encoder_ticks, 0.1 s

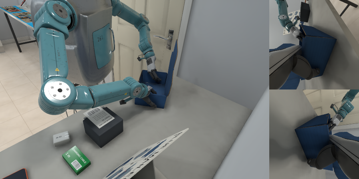R joints 42 51 -70 110 57 -27 -53, 444 -125 21, 58 10 -81, -9 99 5, 15, tips 15 31 124, 21 61 125, 4 62 125. L joints 55 49 -89 119 13 -35 0, 428 93 36, 62 1 -78, -6 100 -4, 11, tips 14 -35 123, 21 -61 124, 4 -60 123. Torso joints 362. Base. Camera 499 -768 555, -20 79 -58, 96 27 3
2527,2633,1252,3299,2698,1737,1442,15,15,31,124,21,61,125,4,62,125,2670,2604,1030,3405,2192,1655,2042,11,14,-35,123,21,-61,124,4,-60,123,362,0,0,2048

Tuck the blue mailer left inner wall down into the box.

2518,2632,1248,3288,2690,1757,1430,16,15,31,125,21,62,126,4,62,125,2670,2597,1029,3394,2196,1662,2041,0,18,-43,121,21,-55,122,4,-59,123,361,0,0,2048
